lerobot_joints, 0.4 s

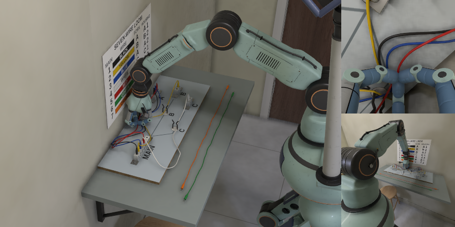R joints -3 52 73 -1 40 -5, 623 32 14, 12 0 -99, 98 15 11, 0, tips 0 -7 134, 7 4 134, -7 5 134. Torso joints 274. Base. Camera -15 1445 1254, 26 -75 -61, -94 -35 2
{"j1.pos": -2.9, "j2.pos": 52.2, "j3.pos": 73.1, "j4.pos": -0.9, "j5.pos": 40.1, "j6.pos": -5.1, "grip.pos": 0, "thumb_x.pos": 0.0, "thumb_y.pos": -6.8, "thumb_z.pos": 133.7, "index_x.pos": 6.9, "index_y.pos": 4.3, "index_z.pos": 133.5, "middle_x.pos": -7.2, "middle_y.pos": 4.6, "middle_z.pos": 133.9, "t1.pos": 274.2, "forward.pos": 0.0, "left.pos": 0.0, "turn_left.pos": 0.0}

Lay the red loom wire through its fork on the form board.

{"j1.pos": -2.9, "j2.pos": 52.2, "j3.pos": 73.1, "j4.pos": -0.9, "j5.pos": 40.1, "j6.pos": -5.2, "grip.pos": 11, "thumb_x.pos": 0.0, "thumb_y.pos": -16.4, "thumb_z.pos": 132.2, "index_x.pos": 12.9, "index_y.pos": 7.3, "index_z.pos": 132.6, "middle_x.pos": -13.2, "middle_y.pos": 7.6, "middle_z.pos": 132.9, "t1.pos": 274.2, "forward.pos": 0.0, "left.pos": -0.1, "turn_left.pos": 0.0}
